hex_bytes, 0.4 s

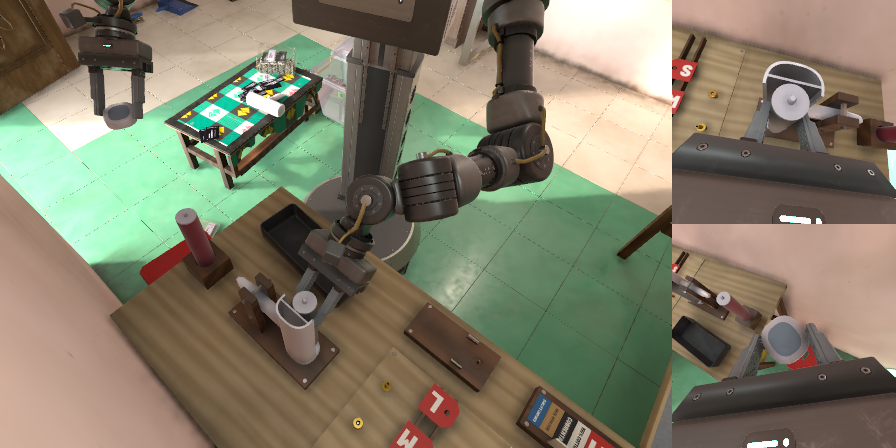R -393 460 589, -6 74 -67, -100 0 9, 61. L -32 583 255, -47 71 -53, -75 0 67, 37. Base. Camera 736, 2 81 59, 100 -2 0

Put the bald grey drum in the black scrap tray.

8008008008008008008BA88F81A66C7F87CF7BCC16800800800
